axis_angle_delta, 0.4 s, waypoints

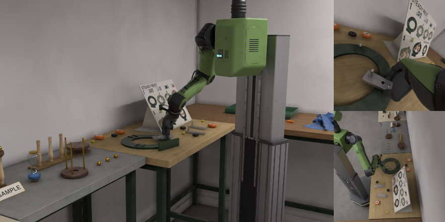R 145 -404 31, 9 1 -100, -35 -94 -4, 24, tips 14 26 124, 23 65 125, 6 66 125, -10 43 56. Base. Camera 1275 1260 537, -55 -81 -18, -83 56 1

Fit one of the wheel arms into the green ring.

position: 0.0 0.0 0.1; rotation: 0.17 0.05 0.98 0.5; gripper: 2.3; thumb: 0.0 -0.1 0.0; index: 0.0 0.1 0.0; middle: 0.0 0.2 0.0; ring: 0.0 0.0 0.0
